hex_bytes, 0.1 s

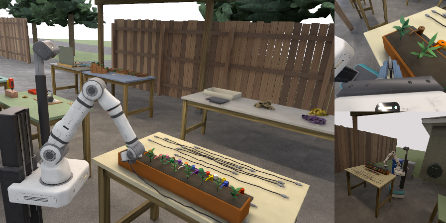R -193 718 1339, -30 65 70, 90 -4 43, 14. Base. Camera 816, 2 29 96, 100 -6 0

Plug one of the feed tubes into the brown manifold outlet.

88880179B8427627C5FFF800800800
